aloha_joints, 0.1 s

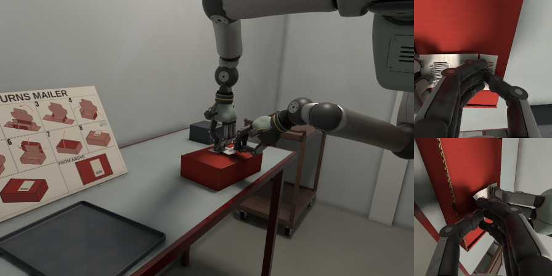R joints -5 -6 -55 108 72 -41 -29, 481 25 112, 79 0 -62, 62 3 78, 0, tips 0 -7 145, 23 -1 144, 0 7 147, -23 -2 144. L joints 88 6 -113 72 -66 3 -22, 572 22 92, 4 -1 -100, 100 1 4, 0, tips 0 9 145, 23 -3 146, 0 -6 147, -23 -2 146. Torso joints 817. Base. Camera -49 841 407, 61 -74 -28, -76 -65 6
[1.536, 0.113, -1.972, 1.264, -1.149, 0.054, -0.386, 0.00, 0.000, 0.009, 0.145, 0.023, -0.003, 0.146, 0.000, -0.006, 0.147, -0.023, -0.002, 0.146, -0.082, -0.111, -0.968, 1.879, 1.254, -0.709, -0.510, 0.00, 0.000, -0.007, 0.145, 0.023, -0.001, 0.144, 0.000, 0.007, 0.147, -0.023, -0.002, 0.144, 0.817, 0.000, 0.000, 0.000]

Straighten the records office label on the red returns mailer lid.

[1.533, 0.112, -1.975, 1.258, -1.146, 0.053, -0.389, 0.00, 0.000, 0.006, 0.143, 0.023, -0.002, 0.146, 0.000, -0.002, 0.146, -0.023, -0.003, 0.146, -0.081, -0.111, -0.967, 1.877, 1.254, -0.711, -0.509, 0.00, 0.000, -0.008, 0.145, 0.023, 0.000, 0.144, 0.000, 0.007, 0.147, -0.023, -0.002, 0.143, 0.817, 0.000, 0.000, 0.000]
